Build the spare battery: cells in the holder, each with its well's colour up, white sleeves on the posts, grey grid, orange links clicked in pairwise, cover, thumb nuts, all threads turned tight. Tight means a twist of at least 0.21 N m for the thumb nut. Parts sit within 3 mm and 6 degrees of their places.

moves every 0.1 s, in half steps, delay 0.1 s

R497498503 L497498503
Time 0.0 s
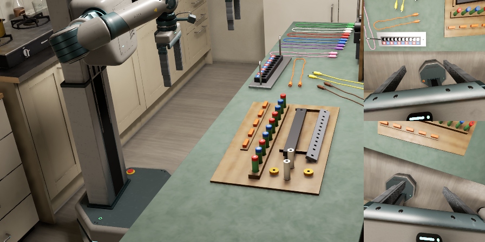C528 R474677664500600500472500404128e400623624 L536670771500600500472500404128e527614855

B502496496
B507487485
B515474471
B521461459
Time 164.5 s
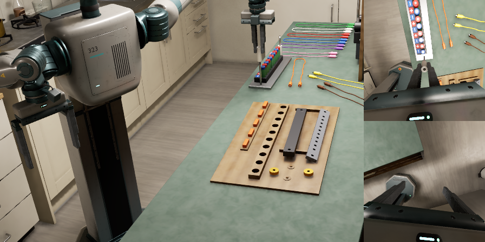C528 R393677550500600500421500438128e310622559 L560701763500600500591500458018e499636822

L499528501
L497528500
L496522502
hold
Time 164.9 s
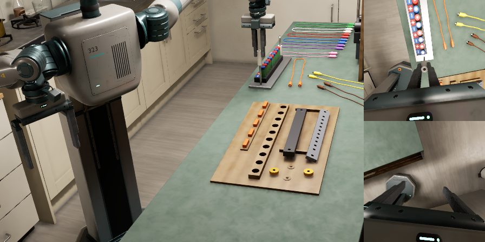C528 R393677550500600500421500438128e310622559 L560704763500600500591500458018e499636822

hold
hold
hold
L500506500
L503502500
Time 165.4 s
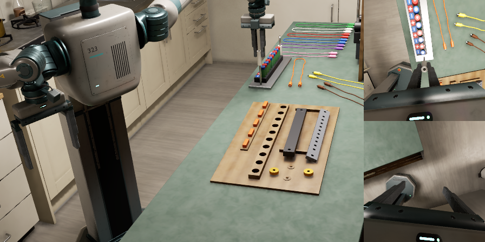C528 R393677549500600500421500438128e310622559 L559704763501600500591499458018e498636822

hold
L504502498
hold
L503502500
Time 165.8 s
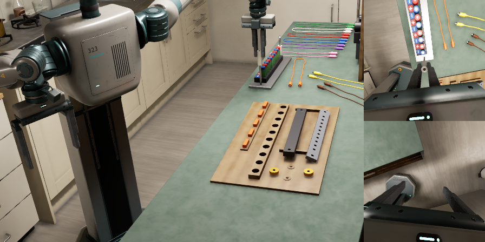C528 R393677549500600500421500438128e310622559 L560704763499600501591501458018e499636822

L500506500
L497508500
L496506502
hold
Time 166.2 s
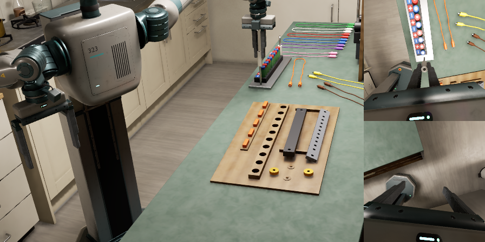C528 R393677550500600500421500438128e310622559 L560706763499600501591501458018e499636822

hold
hold
L497516500
L497536500e503512500
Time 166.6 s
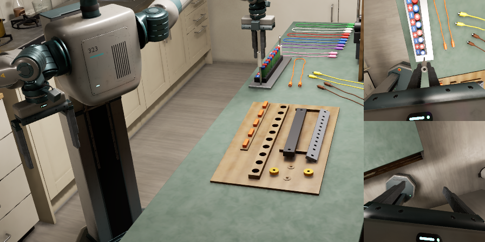C528 R393677550500600500421500438128e310622559 L560706763500600500591500458018e499636822

L497560500e503516500
L499576501
L499584501
L499582501
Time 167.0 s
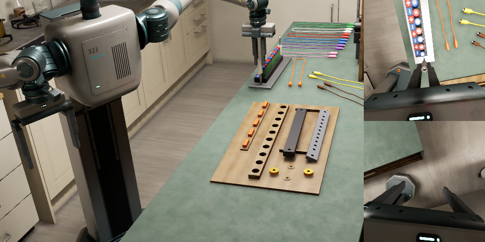C528 R393677550500600500421500438128e310623559 L560716763500600500591500458018e499638822

L497570500
L497554500
L497532500e507508498
Le503510500
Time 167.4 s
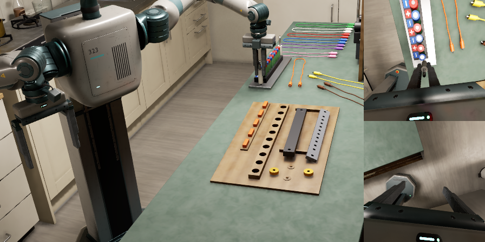C528 R393677550500600500421500438128e310623559 L560727763500600500591500458018e501639821

hold
hold
hold
hold
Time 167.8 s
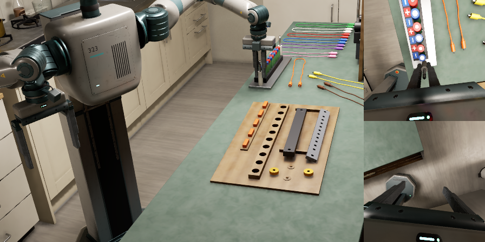C528 R393677550500600500421500438128e310622559 L560728763500600500591500458018e501640821

L497498500500500500516
hold
hold
L499498501
L499496501
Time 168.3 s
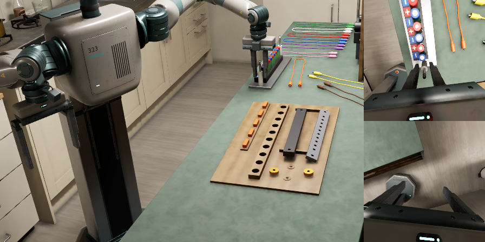C528 R393677550500600500421500438128e310622559 L559728763500600500591500458034e501640821

L499484501
L499466501
L499440501
L499416501e487488505
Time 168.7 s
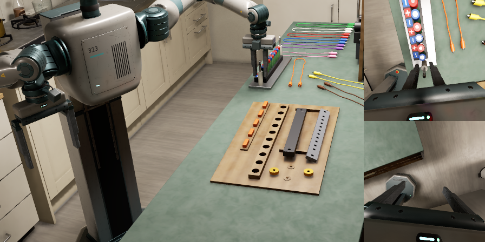C528 R393677550500600500421500438128e310622559 L560726763500600500591500458034e501640821

L500400497e492490503
L501394493e501492499
L506404473500500503500
L513422449502498504500
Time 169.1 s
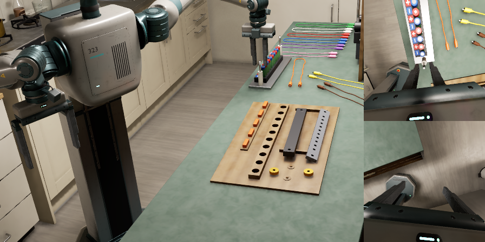C528 R393677550500600500421500438128e310623559 L560712762500600500591500458034e499638822

L525448416502498507500
L532470389504498510503
L537490372506498511500e637514415
L539504363506498511500e639526404
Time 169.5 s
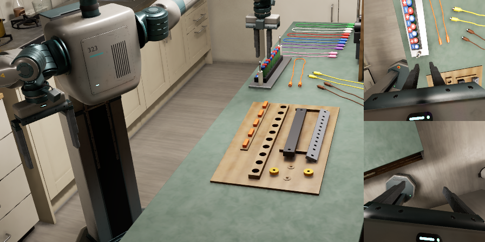C528 R393677550500600500421500438128e310622559 L563702752497600501591503458037e511637816

L539512361506498511500
L538516359503498511500
L538518359503498511500
L538518359503498511500
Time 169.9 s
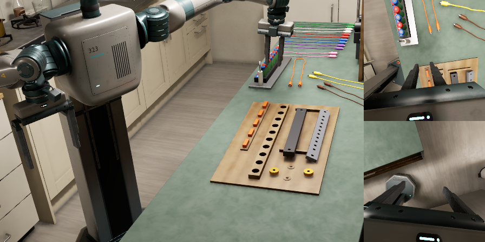C528 R393677549500600500421500438128e310622559 L569703733491600504591510460037e533641800

L539518358504498510500
L538520359506498511500
L538520359504498510500
L539518361504496510503
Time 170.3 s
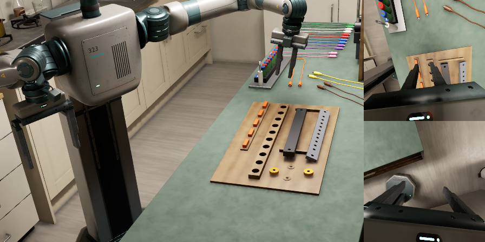C528 R393677549500600500421500438128e310622559 L576707708483598507590518461037e549646779

L539518361504498510500
L538518359504498510500e554528336
L539518358504498510500e544518332
L539518358504498510500e533514330
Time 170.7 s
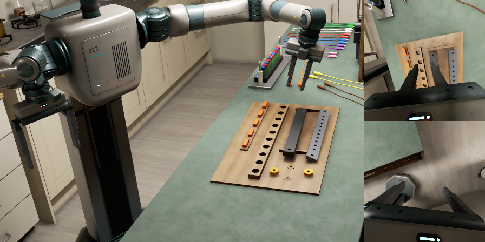C528 R393677550500600500421500438128e310622559 L583710685477597509589525463040e560652755

L539518361504498510500e523514323
L538522362504498510500
L537532366503498508500
L535544376503498508500
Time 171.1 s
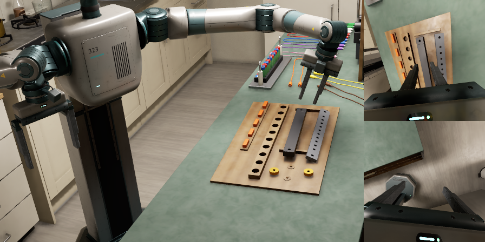C528 R393677549500600500421500438128e310623559 L589713663470595512588532465040e565654728

L527556399502498507500
L521562426502498504500
L513560457
L508550480
